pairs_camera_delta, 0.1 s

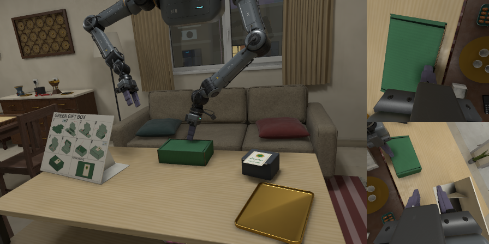R -247 -92 1321, 36 88 -31, -55 -7 -83, 44. L 34 80 1335, -23 96 13, 30 -6 95, 0. Base. Camera 545, -10 -95 -29

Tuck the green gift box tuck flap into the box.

R: position x=+0 y=+0 z=+0 | L: position x=+13 y=-36 z=-13 rotation rx=-0.2 ry=-1.9 rz=-0.6 grip=+40
